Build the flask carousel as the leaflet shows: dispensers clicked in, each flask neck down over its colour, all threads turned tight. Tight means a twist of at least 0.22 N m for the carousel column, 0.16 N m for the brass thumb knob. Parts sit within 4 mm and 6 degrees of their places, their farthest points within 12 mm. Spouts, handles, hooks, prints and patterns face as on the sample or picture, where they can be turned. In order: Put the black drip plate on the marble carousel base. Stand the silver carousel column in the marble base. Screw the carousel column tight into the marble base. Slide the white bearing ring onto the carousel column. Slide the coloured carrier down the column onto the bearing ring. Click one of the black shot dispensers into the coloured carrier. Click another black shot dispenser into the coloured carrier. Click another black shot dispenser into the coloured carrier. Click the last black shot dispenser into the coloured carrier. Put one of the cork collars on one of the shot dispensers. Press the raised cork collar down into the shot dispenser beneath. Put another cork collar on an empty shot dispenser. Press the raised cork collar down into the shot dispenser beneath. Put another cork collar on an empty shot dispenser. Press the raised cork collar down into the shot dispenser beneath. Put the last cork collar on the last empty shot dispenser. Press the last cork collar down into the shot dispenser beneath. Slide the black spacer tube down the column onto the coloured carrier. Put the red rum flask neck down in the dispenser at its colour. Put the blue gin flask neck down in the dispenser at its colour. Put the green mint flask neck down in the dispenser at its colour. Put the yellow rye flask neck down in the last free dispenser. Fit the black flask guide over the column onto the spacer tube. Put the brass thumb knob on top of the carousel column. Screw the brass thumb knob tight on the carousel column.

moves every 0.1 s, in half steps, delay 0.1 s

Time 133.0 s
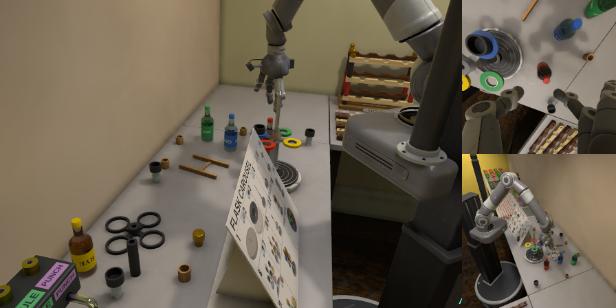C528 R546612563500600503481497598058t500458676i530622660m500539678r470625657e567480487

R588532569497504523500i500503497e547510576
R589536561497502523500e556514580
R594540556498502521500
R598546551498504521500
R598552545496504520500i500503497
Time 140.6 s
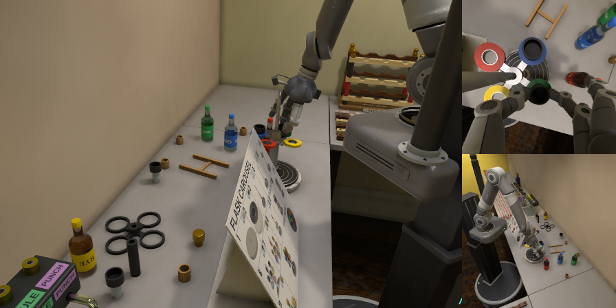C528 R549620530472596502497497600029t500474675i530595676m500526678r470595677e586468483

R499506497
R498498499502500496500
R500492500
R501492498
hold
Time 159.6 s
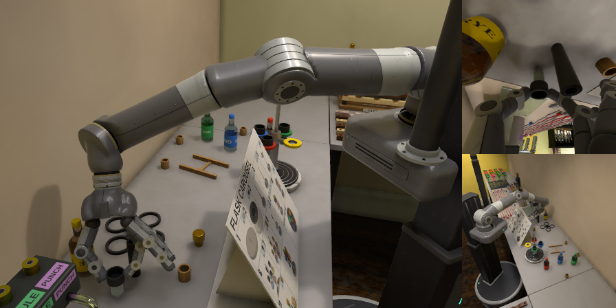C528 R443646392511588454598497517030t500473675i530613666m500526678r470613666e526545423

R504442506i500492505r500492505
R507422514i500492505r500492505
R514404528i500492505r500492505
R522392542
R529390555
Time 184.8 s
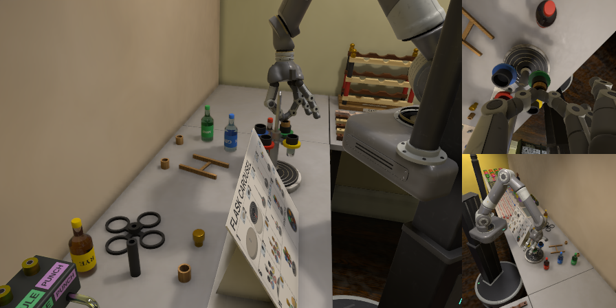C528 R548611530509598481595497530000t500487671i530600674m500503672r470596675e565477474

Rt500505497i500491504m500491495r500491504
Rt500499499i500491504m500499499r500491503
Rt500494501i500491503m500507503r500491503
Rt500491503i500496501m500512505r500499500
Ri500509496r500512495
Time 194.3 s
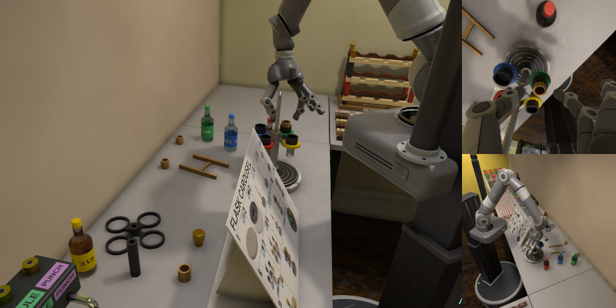C528 R548610531509598481595497530056t500460675i530618662m500539679r470617664e566476474

R485464509m500498500
R462478519
R435492527498502499500
R410504534500506500500t500501501m500499500
R395514534502518501500
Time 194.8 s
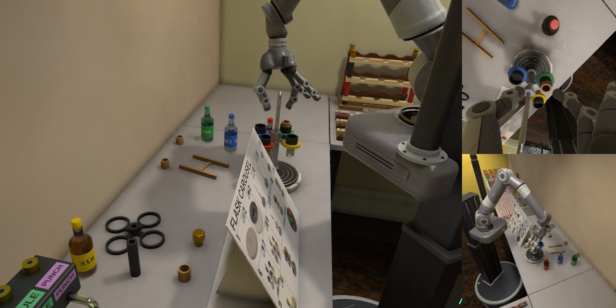C528 R537602536509598481596497529053t500460675i530625657m500537678r470624657e561480475

R390522530504536502500t500501500
R390528526504548502500t500502500m500498500
R389532523504554502500t500501500
R386536518506558502500t500501500
R387542511503560503500
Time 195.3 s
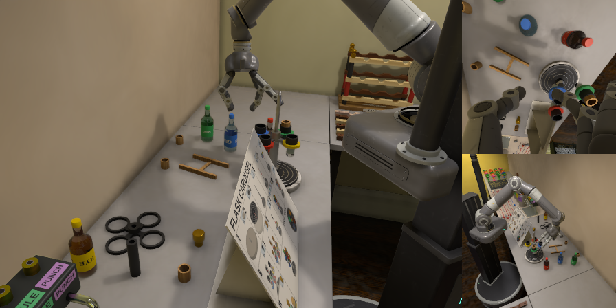C528 R509608543503598481600496495050t500462676i530625657m500536678r470624657e548494478

R389546506503558503500
R391550502501558503500
R392552494500558504500
R394556489500558506500
R399560482498554506500
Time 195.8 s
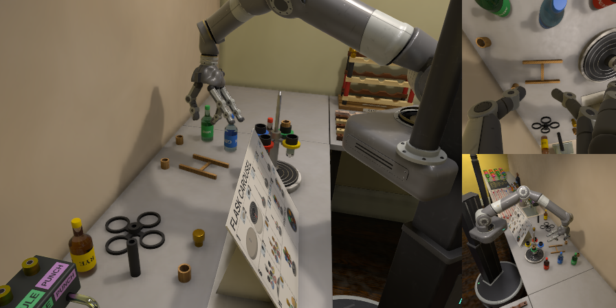C528 R475623543492598484579496438050t500462676i530625657m500535678r470624657e532520479

R404564475498546504500
R412566472498534504500
R426562469
R446552473500504504500
R466536482
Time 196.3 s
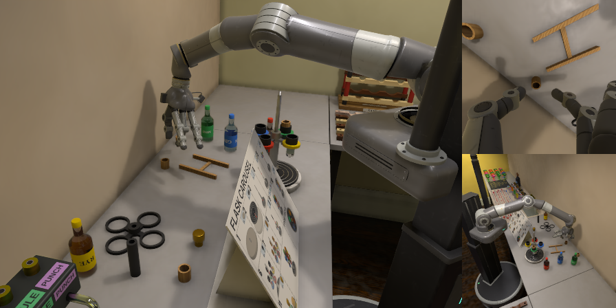C528 R453639536486598485557495418050t500462676i530625657m500535678r470624657e528538480

R482522490
hold
R500502500
hold
hold
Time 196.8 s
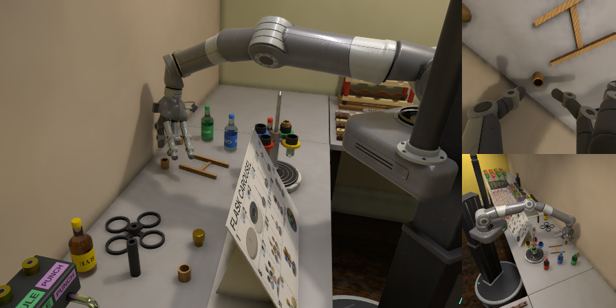C528 R448644534485598485557496418050t500462676i530625657m500535678r470624657e527544480

R498512499
R498524499500502500500
R498538499
R495542496
R497538497
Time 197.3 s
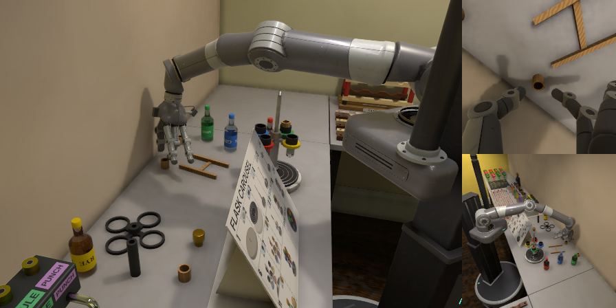C528 R447651533485598485556496417050t500462676i530625657m500535678r470624657e527549481

R498526499502500501500
R500514500
hold
hold
hold
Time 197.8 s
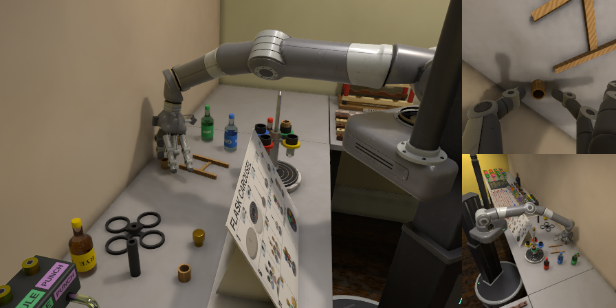C528 R447656533484598486556497417050t500462676i530625657m500535678r470624657e527552482

Rt500508500m500491500
Rt500512500m500487500
Rt500512500m500487500
Rt500512500m500487500
Rt500512500m500494500
Rt500503499m500493497r500499501
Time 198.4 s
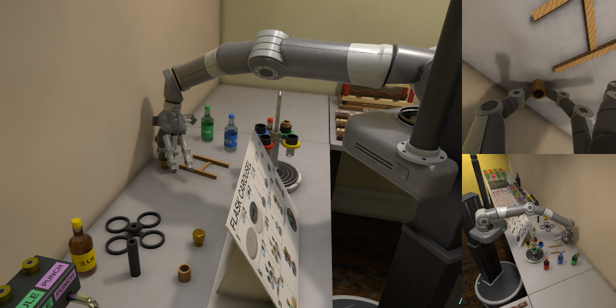C528 R447656533484598486556497417026t500473676i530625657m500523679r470624657e527552482

Rt500509495i500496503m500481491r500494505
Rt500515493i500493506m500469486r500493506
R500498500500498500500t500518492i500493506m500470486r500492506
R500486500t500519492i500492506m500471487r500492506e498498495
R500472500t500519493i500492506r500492506
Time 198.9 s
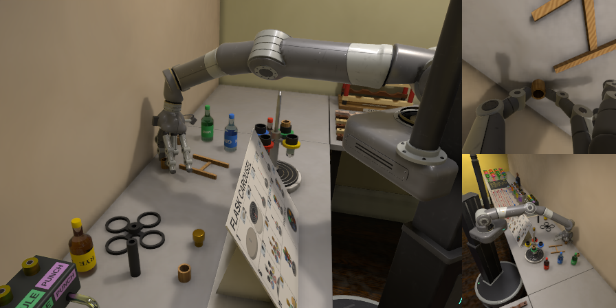C528 R447656533484598486556497417023t500474676i530619662m500521678r470618663e527552482

R505454498500498500500i500492506r500492505
R514440502503492499500i500492505r500492505
R532430502503478497500r500492505
R547428502505462498500i500497502r500492505
R559430503507448499500i500495503r500492505
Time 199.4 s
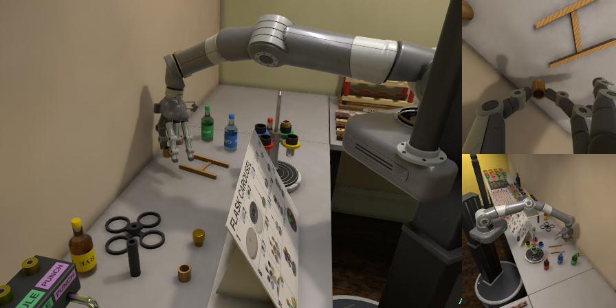C528 R452640533487598486566498425023t500475675i530606671m500521678r470605672e527536476

R568434502508440497500
R574438500507436494500i500497501r500497501
R576442499505436493500i500498501r500499500
R579448498502436494500i500498501
R581450497502436494500i500496502r500498501
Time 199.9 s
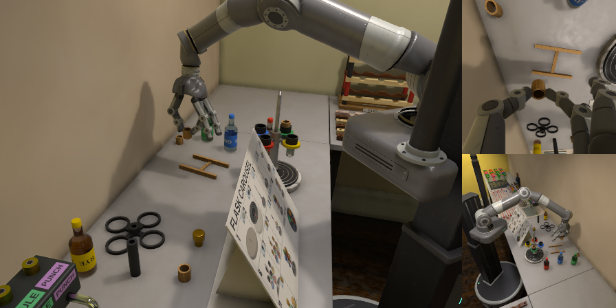C528 R469624533495599488595501468023t500475675i530602673m500521678r470597675e532517472

R582452495500436494500
R583456493499436493500e532440490
R587460495499436493500
R587462493499436493500
R588464491496436494500
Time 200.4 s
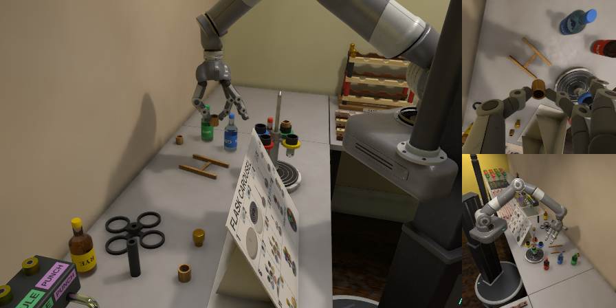C528 R492612532506599489596497528023t500475675i530598675m500521678r470596676e542498469

R588466491494436493500
R586472490492440492500
R585476488492446492500i500498500r500499500
R579482487494460493500
R570492488495474496500i500498501
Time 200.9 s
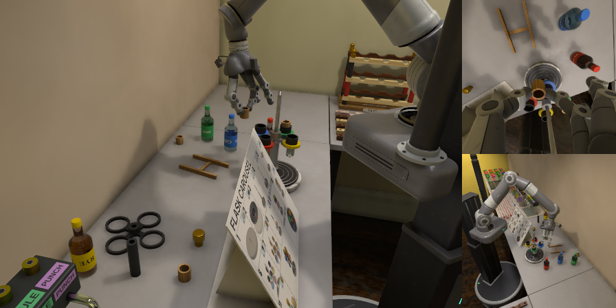C528 R519603529517598491562497578023t500475675i530596676m500521678r470595676e558480468

R546508493
R523522497499496497500
R509528499
R503526499
R502514501
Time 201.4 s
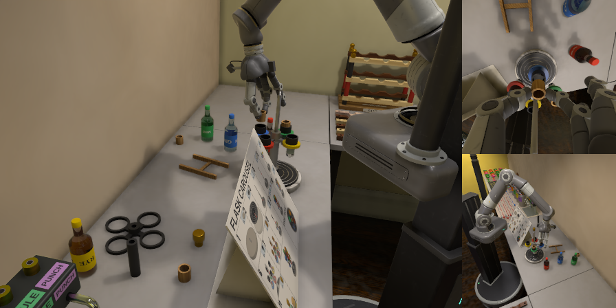C528 R528607527519598491555497584023t500475675i530595676m500521678r470595676e559480469

hold
R500500500
hold
R500502500t500522491i500500499m500466484r500501499
R500506500t500533484i500501499m500451471r500502499
R500510500499500502500t500535482m500449468r500501500
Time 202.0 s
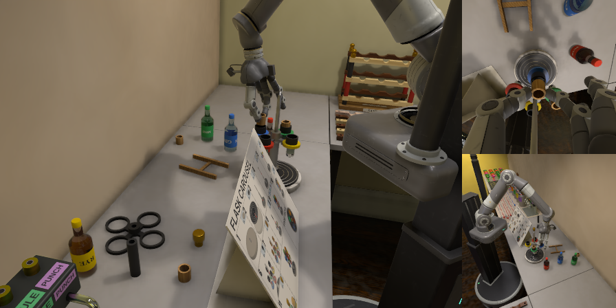C528 R528609527519598491555497584022t500475675i530595676m500521678r470595676e559480469

R500510500t500535482i500501500
R500510500i500499500r500499501
R500512500
R499512502499500497500
R499514502
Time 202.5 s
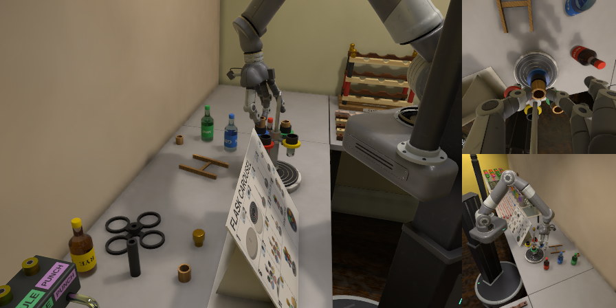C528 R528611527519598490555497584021t500476675i530594676m500521678r470595676e557482470

R500516500497500497500
R500518500
R500522500
R503524499
R504522500
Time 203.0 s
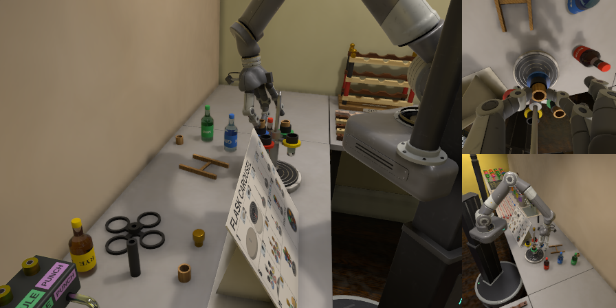C528 R527615527521597489555498584021t500477674i530594676m500521678r470595676e555484471

R502520501
R503522499
R501522498
R501520498
R501516498499500502500
R503510499
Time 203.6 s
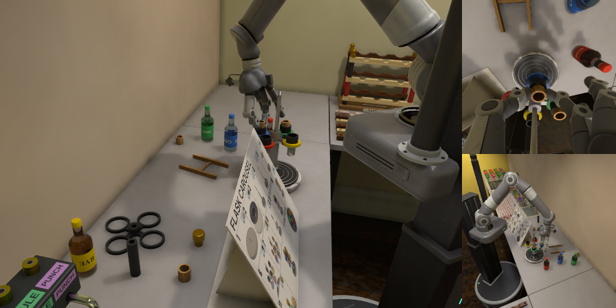C528 R528616527521597490555497584021t500476674i530594676m500520676r470595676e554485471

R503504499500500504500
R503498499
hold
hold
R501500498
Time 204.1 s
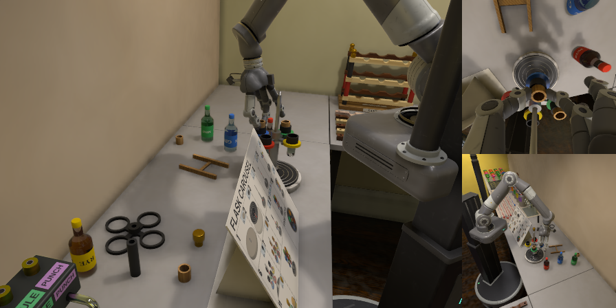C528 R528615527519598491555497584021t500476674i530594676m500520677r470595676e556483471

hold
hold
Rt500526489m500459479
R500500500t500509497m500485495
R500494500t500499500m500500501
R501486498t500498500m500501500
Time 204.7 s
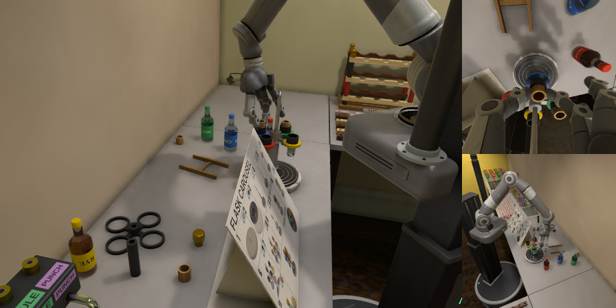C528 R528615527519598491555498584023t500475675i530594676m500521678r470595676e556483471

R500480500t500497500m500502500
R500476500m500501499
R500478500i500502499m500502499r500502499
R500482500i500510495m500503500r500510495
Ri500516492m500504500r500517490
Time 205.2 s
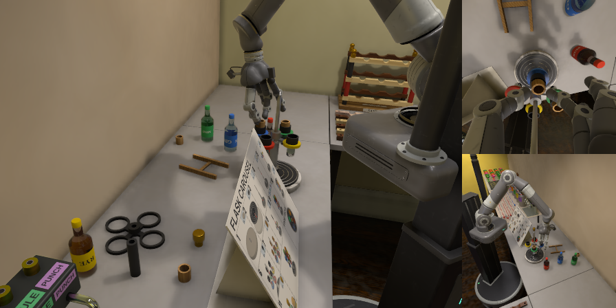C528 R528609527519598491555498584030t500472675i530597674m500525677r470598675e559480469

R500498500t500499501i500521488r500520487
Ri500515490r500515489
Rt500499501i500513490r500513490
Rt500503500i500509492m500497500r500509493
Rt500505500m500496500
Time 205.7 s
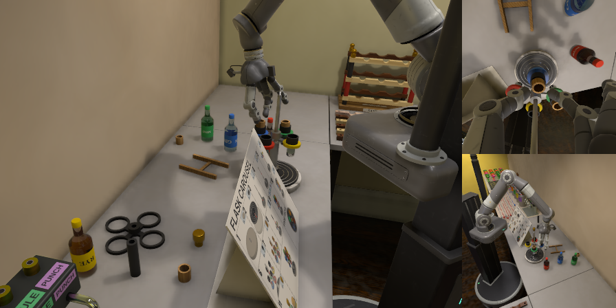C528 R528609527519598491555498584033t500471676i530620661m500528678r470621660e559480469

hold
R500500500500498500500t500505500m500496500
Rt500505500m500496500
Rt500505500m500496500
Rt500505500m500496500
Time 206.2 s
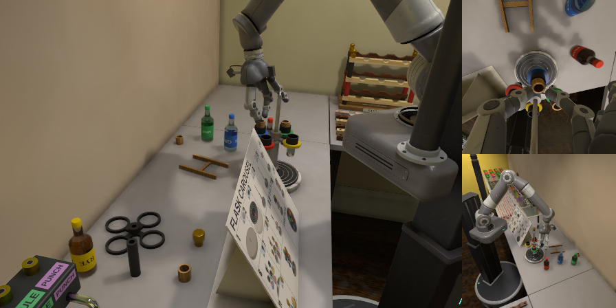C528 R528609527519598491554498584020t500478676i530624657m500522678r470625657e559480469

Rt500505500m500496500
Rt500505500m500496500
R500504500t500504500m500496500
R500510500500502500500m500496500
R500512500m500496500
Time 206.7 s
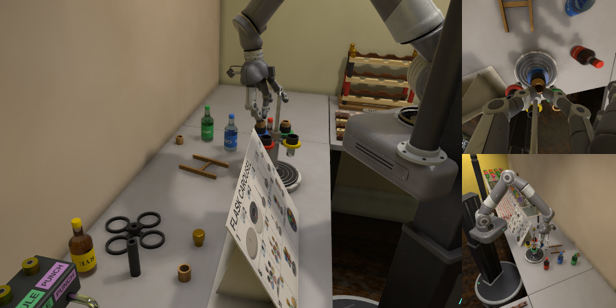C528 R528610527519598491554498584008t500484676i530624657m500516678r470625657e559480469

R500514500t500507497i500499501m500489496r500499501
R500518500t500517492i500497503m500475488r500495504
R500524500t500525488i500494505m500467481r500491507
R501520503t500519491i500492506m500475486
R503520503t500516493i500492506m500477488r500492506
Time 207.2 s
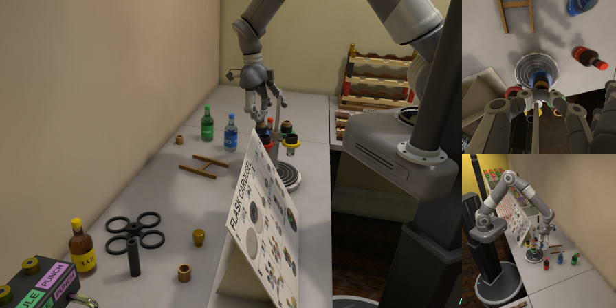C528 R527612527518598490555498584000t500491673i530619661m500507674r470617663e557482470

Rt500513494i500492506m500479489r500492506
R503516503t500495502i500508494m500504502r500509493
Rt500502500i500506496m500493498r500507494
R499502502500500500500t500508497i500498502m500483493r500499500
Rt500512496i500492506m500479490r500492506
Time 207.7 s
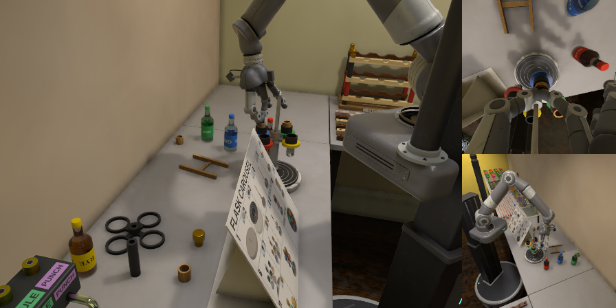C528 R527612527518598490555498584000t500490673i530620660m500508675r470619662e557482471

Rt500512495i500492506r500492506
Rt500512494i500492505r500492505
Rt500511494i500492505m500481490r500492505
R500500500t500493502i500513490m500508503r500514489
Rt500492502i500516488r500517487
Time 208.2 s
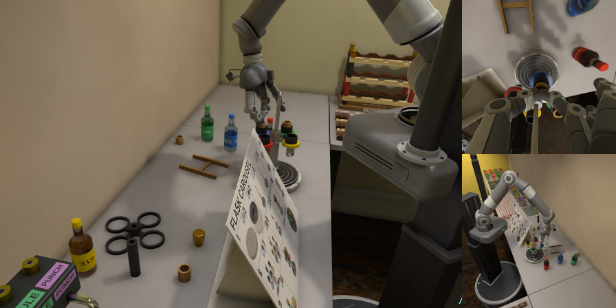C528 R527612527518598490555498584000t500489673i530611668m500508675r470610668e557482471

Rt500493502m500508503r500514489
Rt500497501r500506495
R500500500i500502498m500504502
Rm500503502
Rt500501501m500502502
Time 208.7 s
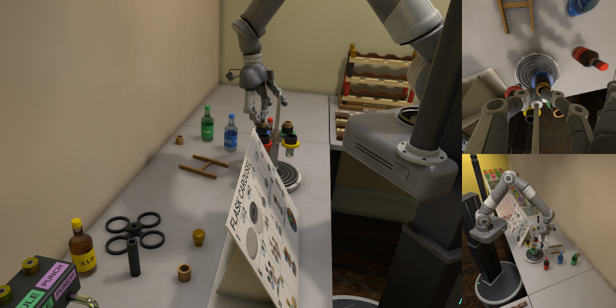C528 R527612527518598490555498584007t500483675i530624657m500513677r470625657e557482470

hold
Rt500496500m500506501
R502504501t500488500m500516501
R502506501t500480500m500528500
R501504503500498500500t500483500m500530500
Rm500528500
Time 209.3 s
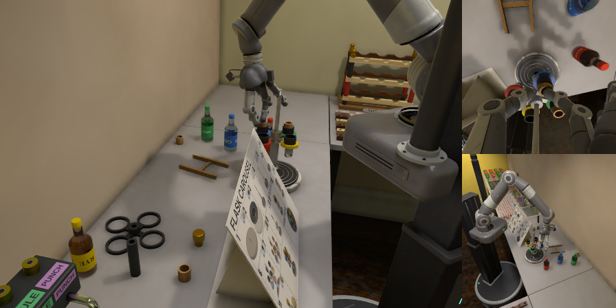C528 R527612526518598490555498583030t500470676i530624657m500524677r470625657e557482470

R496492509m500524501
R495478511m500522501
R490460513m500519501
R488448508499498502500t500499500m500498501
R474452511498486504500m500487501
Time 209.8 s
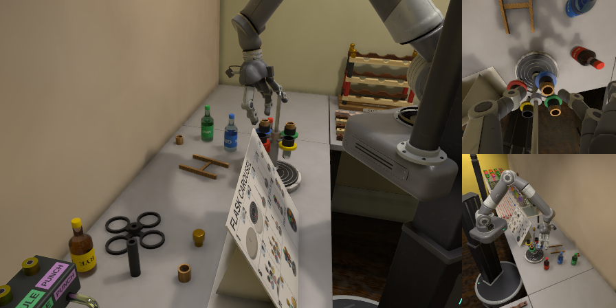C528 R526608528518598490555498584064t500463676i530624657m500550677r470625657e559480470

R457468521495472507500m500486501
R447484528494458510500m500491500
R449494529495446513500
R457500525496440516500
R460504524496438516500m500499500
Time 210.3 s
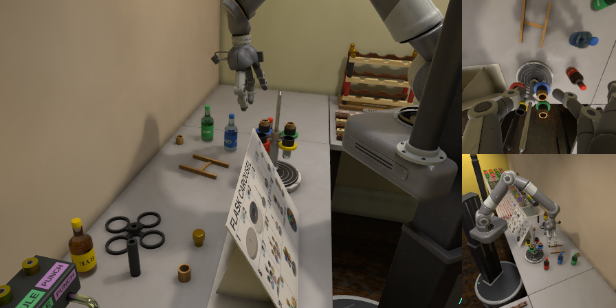C528 R515600533514599491526505597051t500463676i530624657m500537678r470625657e560480474

R459506526498440514500
R459508526498440514500
R459508526498440514500
R461510527501440513500
R462512528503440514500
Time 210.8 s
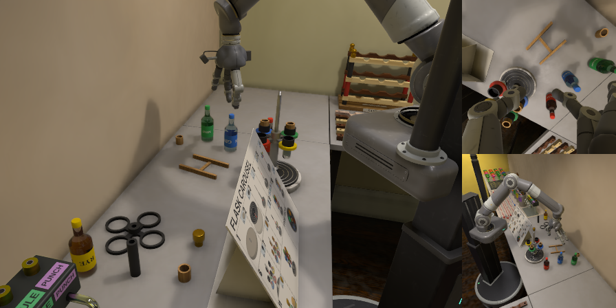C528 R503602540505600494466507594050t500462676i530624657m500536678r470625657e560484483

R462514528503438514500
R462516528504440512500
R462516528505440513500
R462518528507440514500
R466518529508440512500
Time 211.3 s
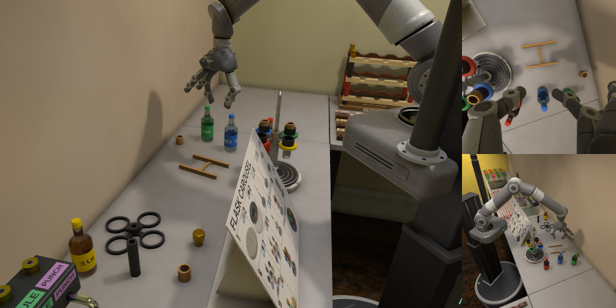C528 R491606549494600497415497553050t500462676i530624657m500536678r470625657e560490494

R466520529509440510500
R466520529509440510500
R466520529511440511500e498526530
R468522530512440512500e499526528
R469524528513440510500
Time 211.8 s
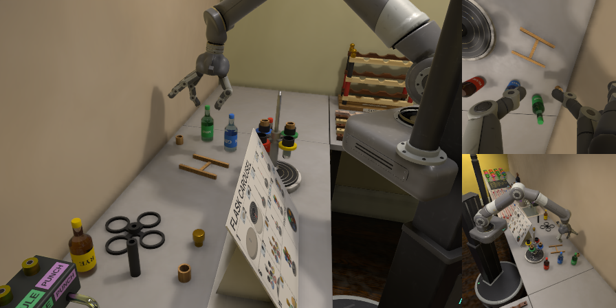C528 R482611556487599500401487502050t500462676i530624657m500536678r470625657e560497502

R467524527515440511500
R469526528515440511500
R471526529516442509500
R471528529518442508500
R471530529518442508500
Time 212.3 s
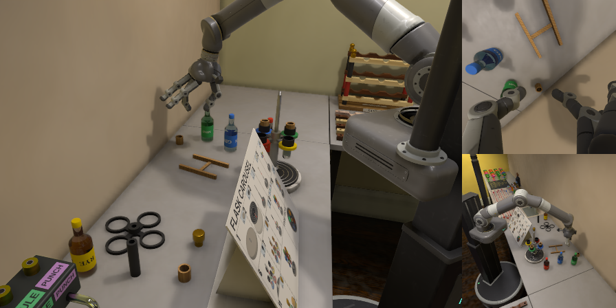C528 R472619565477597503422483440050t500462676i530624657m500536678r470625657e560508513

R472530530520442508500
R472534530520442508500
R466546534521446507500
R460558540517454505500
R460568540511472505500
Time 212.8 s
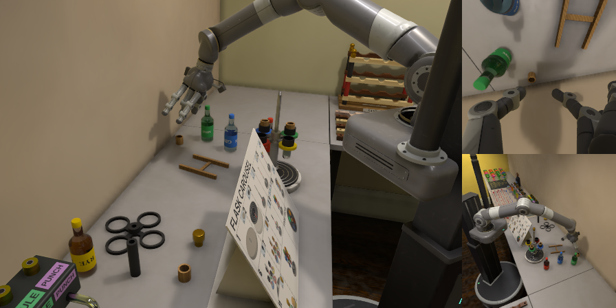C528 R463630574469595506466494406050t500462676i530624657m500536678r470625657e558525521

R466574536
R476560520
R488538508
R495516502
R499506502
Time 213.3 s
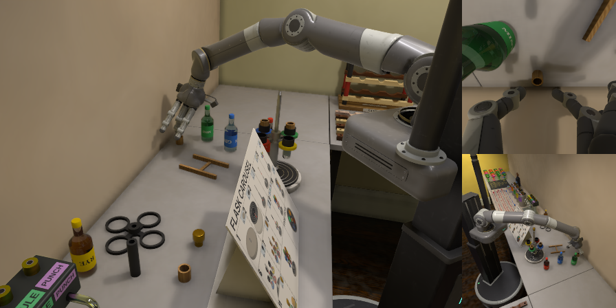C528 R456645580467594506474497404050t500462676i530624657m500536678r470625657e553544522

hold
hold
R499508502
R497522503
R493536501
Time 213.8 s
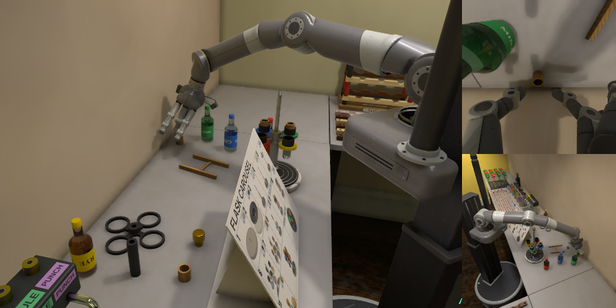C528 R456646581466594506473497404050t500462676i530624657m500536678r470625657e553545522

R493540501
R495534502
R495524502
R497512501
R500504500
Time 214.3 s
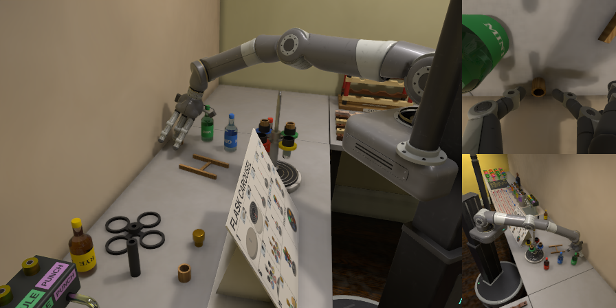C528 R454655581467594506473497404050t500462676i530624657m500536678r470625657e551556520

hold
hold
Rt500508500m500492500
Rt500512500m500488500
Rt500512500m500488500
Rt500512500m500488500
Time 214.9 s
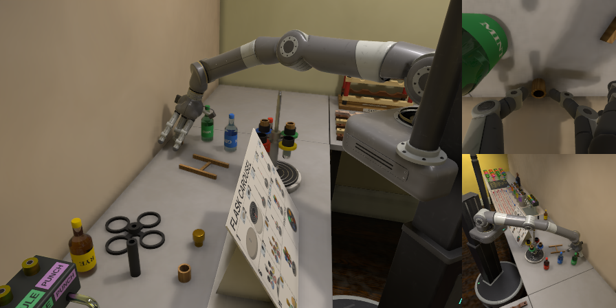C528 R454656581466594506473497404030t500472676i530624657m500526678r470625657e551557520

Rt500511500m500489500
Rt500505498i500498502m500490496r500497503
R500502500500498500500t500511495i500495505m500479490r500494506
Rt500517492i500493506m500470485r500493506
Ri500492506m500473487r500492506
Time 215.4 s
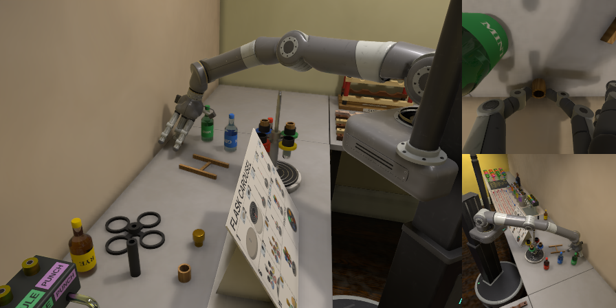C528 R454656581466594506474497403023t500475676i530621661m500522677r470620661e551557520

R501496498t500520492i500492506m500472488r500492506
R500486500i500492506r500492506
R502474501i500492505r500492505
R508460497500502500500i500492505r500492505
R514448488500504500500i500492505r500492505
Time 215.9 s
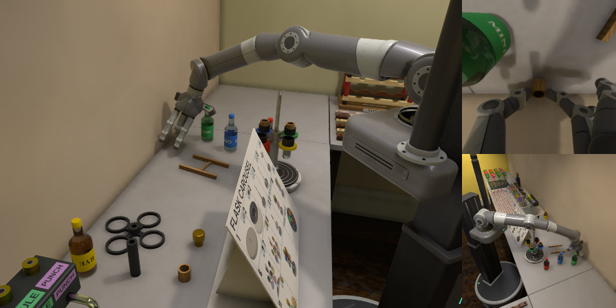C528 R455651581466594506473497404023t500475676i530608670m500522677r470607670e552550521

R526438478497512497500i500492505r500492505
R540434467495522496500i500492505r500493504
R550432458492536492500
R560430449491548490500
R563432442491556490500
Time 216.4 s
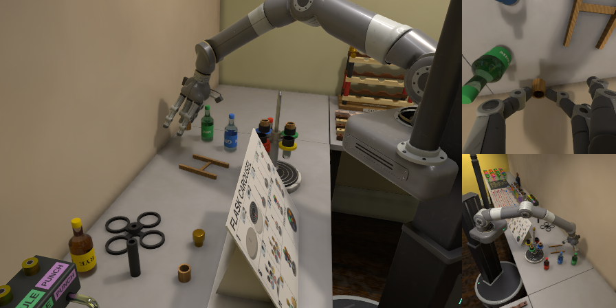C528 R466632572473596511448495415023t500475676i530598675m500522677r470599675e557518517

R567436437491560490500i500501499r500499500
R570440436494560489500
R570444432496562490500i500500499r500498500
R569448429498562490500i500498501r500497501e500424407
R569452427499560491500i500497501e502432406
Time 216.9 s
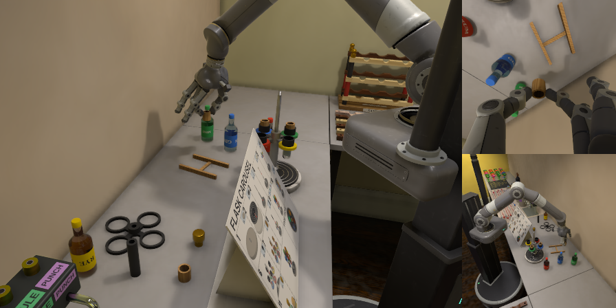C528 R484618556486597517412496453023t500475676i530598675m500522677r470597675e559495500

R570456425500560494500e508440408
R571462423502562494500e512450410
R570466421505562493500
R568470420507560494500
R569474418509560495500
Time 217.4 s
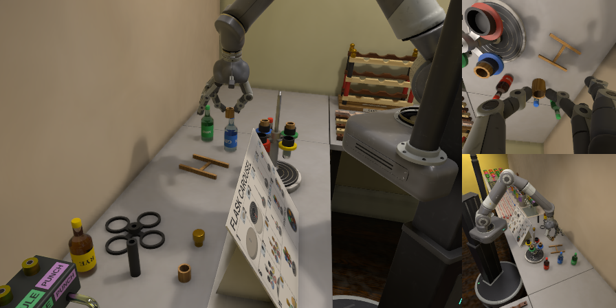C528 R504606535501597524400499509023t500475676i530595676m500522677r470595676e564478474

R569478416510560496500
R567482417512554496500
R563488422510546496500
R554496432508532497500
R545504443505518498500
